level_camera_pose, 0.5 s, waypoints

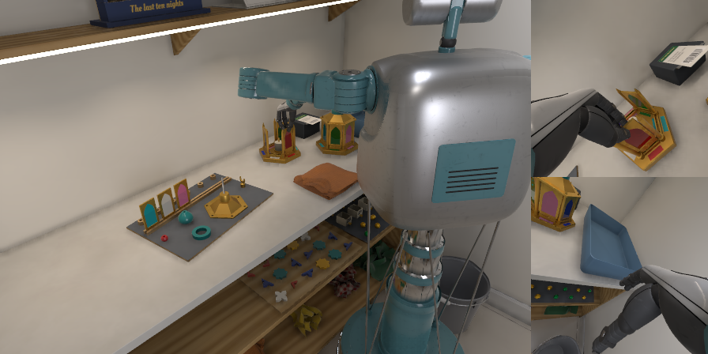R 662 591 1333, 0 100 0, -8 0 100, 96, tips 15 -12 123, 21 106 124, 4 106 125. L 55 595 1431, -1 100 6, 64 6 -77, 0, tips 15 -38 124, 21 -54 125, 4 -53 125. Base. Camera 733, -3 50 87, 100 6 0
R666648583500600500492500600096t500500500i500500500m500500500 L514649608499600506564506423000t500500500i500500500m500500500 B500500500

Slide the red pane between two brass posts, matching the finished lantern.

L514650608499600506564505423000t500490497i500505498m501504498 B500500499
